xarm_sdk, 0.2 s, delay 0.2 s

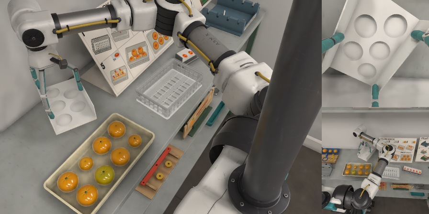R 656 -63 949, 0 0 -100, 38 92 0, 147, tips 0 -74 202, 72 41 200, -72 41 200. Base. Camera 15 230 1628, 39 -52 -76, -79 -61 1
arm.set_servo_cartesian([656.3, -62.9, 948.8, -179.8, -0.1, 157.6])
arm.set_gripper_position(714)
arm.move_thumb(0.0, -74.0, 201.7)
arm.move_index(71.8, 41.3, 200.3)
arm.move_middle(-71.8, 41.2, 200.1)
base.move(0.0, 0.0, 0.0)

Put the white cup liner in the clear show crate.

arm.set_servo_cartesian([643.0, -69.7, 987.5, -179.3, -0.4, 160.4])
arm.set_gripper_position(850)
arm.move_thumb(0.0, -106.5, 192.3)
arm.move_index(87.8, 66.0, 191.3)
arm.move_middle(-88.5, 66.6, 190.8)
base.move(0.0, -0.1, 0.0)
